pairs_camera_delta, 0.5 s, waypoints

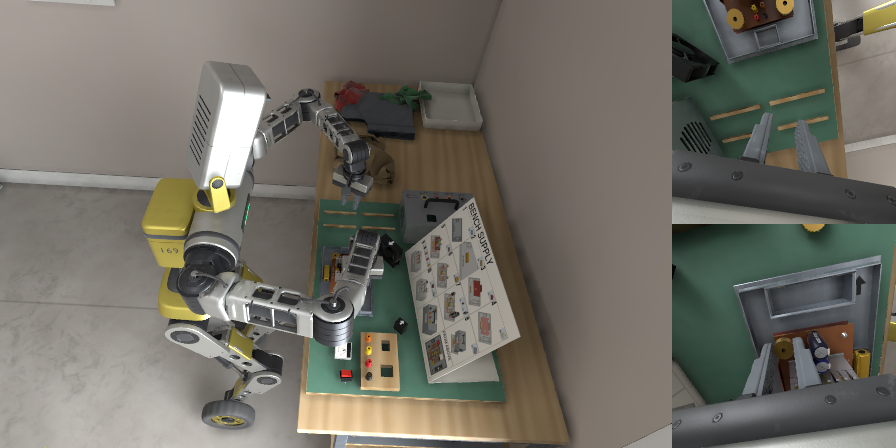R 67 181 1311, -5 64 76, -100 -2 -5, 23. L 44 -65 1398, -6 64 76, -87 -41 28, 28. Base. Camera 1988, 5 -64 -76

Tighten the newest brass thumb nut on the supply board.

R: position x=+0 y=+0 z=+0 rotation rx=+3.3 ry=-38.4 rz=-45.7 grip=-6 | L: position x=+0 y=+0 z=+0 | base forward=+0 left=+0 turn_left=+0.0
